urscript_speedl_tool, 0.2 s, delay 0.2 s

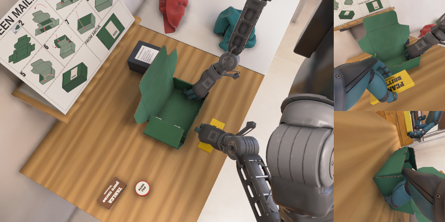R 58 1117 609, -54 79 27, -46 -1 -89, 4, tips 16 38 123, 19 56 124, 5 57 123, -12 56 121. L 122 1026 380, 10 96 25, 88 3 -47, 46, tips 15 -16 125, 23 -77 125, 6 -77 126, -10 -43 55. Base. Camera 1138, -4 91 42, 100 4 0

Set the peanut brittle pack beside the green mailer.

speedl(in_tool([0.000, 0.000, 0.000, 0.00, 0.00, 0.00]), a=5) # right
rq_move(255) # right
set_thumb([0.000, 0.000, 0.000]) # right
set_index([0.000, 0.000, 0.000]) # right
set_middle([0.000, 0.000, 0.000]) # right
set_ring([0.000, 0.000, 0.000]) # right
speedl(in_tool([-0.041, 0.009, 0.153, 0.00, 0.00, 0.00]), a=5) # left
rq_move(173) # left
set_thumb([0.000, 0.000, 0.000]) # left
set_index([0.000, 0.000, 0.000]) # left
set_middle([0.000, 0.000, 0.000]) # left
set_ring([0.000, 0.000, 0.000]) # left
set_base([0.000, 0.000, 0.00])
